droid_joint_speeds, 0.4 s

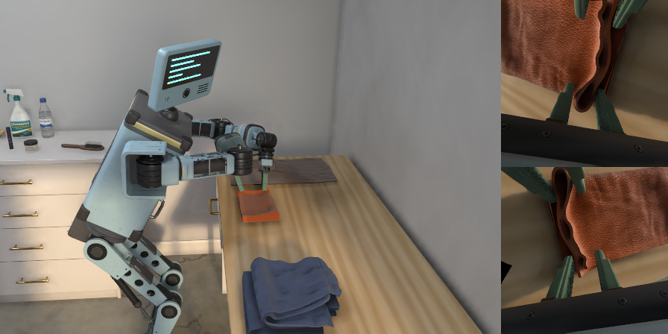R joints 116 -16 -98 87 73 -108 99, 408 96 867, 33 -35 -88, -1 -93 37, 30. L joints 99 38 -72 98 -86 77 55, 508 100 864, -9 -45 -89, 0 89 -45, 30. Torso joints 377. Base. Camera 232 -1832 1772, 10 92 -38, 99 -10 1

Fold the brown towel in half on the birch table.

[0.10, 0.06, 0.16, 0.09, 0.03, 0.16, 0.05, 0.64, 0.21, -0.01, -0.05, 0.03, -0.01, 0.30, 0.14, 0.64, 0.001, 0.000, 0.000, 0.000]
